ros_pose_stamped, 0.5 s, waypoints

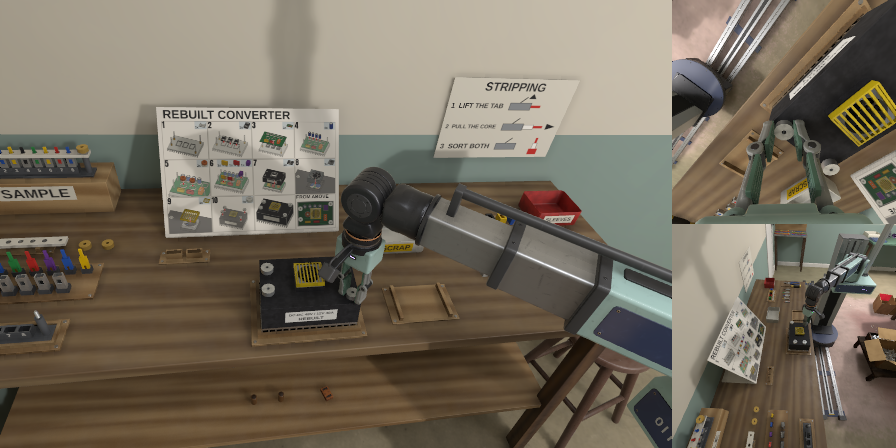R 563 -397 107, 0 0 -100, 72 -70 0, 24. Base. Camera 742 155 753, -18 -74 -64, -98 15 9
pose: {position: {x: 0.5628, y: -0.3966, z: 0.1070}, orientation: {x: -0.921, y: -0.390, z: 0.001, w: 0.002}}
gripper: {position: 0.0239}
base: {forward: 0.0000, left: 0.0000, turn_left: 0.000}

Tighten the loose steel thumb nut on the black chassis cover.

pose: {position: {x: 0.5631, y: -0.3968, z: 0.1070}, orientation: {x: -1.000, y: 0.024, z: 0.000, w: 0.002}}
gripper: {position: 0.0004}
